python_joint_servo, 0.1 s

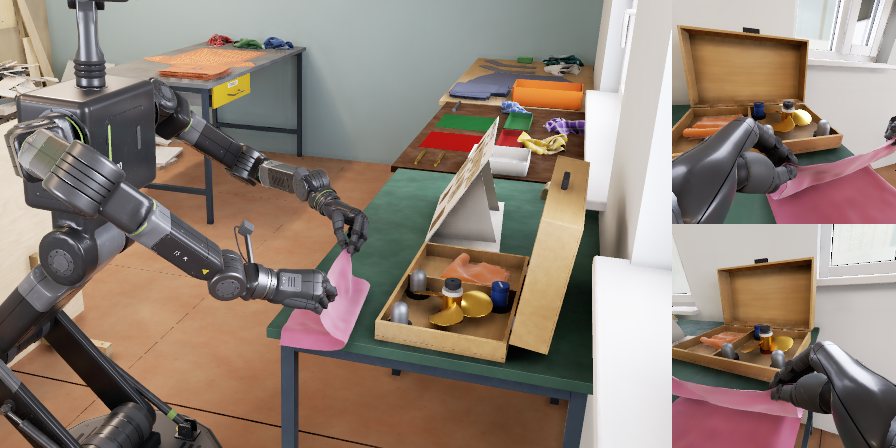R joints 104 43 -140 96 120 23 27, 574 -144 894, 21 70 -68, 96 -1 29, 0, tips 19 44 125, 26 54 126, 8 50 126, -10 43 56, -22 42 51. L joints 39 41 -46 99 49 -29 51, 564 97 895, 20 -71 -68, -96 1 -29, 0, tips 18 -42 125, 25 -53 126, 7 -47 124, -10 -43 56, -22 -42 51. Torso joints 282. Base. Camera 942 -1416 1556, -24 90 -36, 96 27 2
right.servo_j([1.809, 0.758, -2.450, 1.678, 2.098, 0.408, 0.473])
right.gripper.move(0.000)
right.move_thumb(0.019, 0.044, 0.125)
right.move_index(0.026, 0.054, 0.126)
right.move_middle(0.008, 0.050, 0.126)
right.move_ring(-0.010, 0.043, 0.056)
right.move_little(-0.022, 0.042, 0.051)
left.servo_j([0.678, 0.720, -0.802, 1.730, 0.851, -0.499, 0.897])
left.gripper.move(0.000)
left.move_thumb(0.018, -0.042, 0.125)
left.move_index(0.025, -0.053, 0.126)
left.move_middle(0.007, -0.047, 0.124)
left.move_ring(-0.010, -0.043, 0.056)
left.move_little(-0.022, -0.042, 0.051)
torso.move(0.282)
base.move(0.000, 0.000, 0.000)

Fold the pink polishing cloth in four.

right.servo_j([1.758, 0.786, -2.431, 1.712, 2.103, 0.483, 0.387])
right.move_thumb(0.018, 0.069, 0.116)
right.move_index(0.021, 0.040, 0.121)
right.move_middle(0.006, 0.040, 0.120)
right.move_ring(-0.011, 0.043, 0.056)
left.servo_j([0.617, 0.733, -0.800, 1.757, 0.765, -0.423, 0.928])
left.move_thumb(0.017, -0.064, 0.115)
left.move_index(0.021, -0.041, 0.121)
left.move_middle(0.005, -0.039, 0.119)
left.move_ring(-0.010, -0.044, 0.055)
left.move_little(-0.021, -0.041, 0.051)
torso.move(0.283)
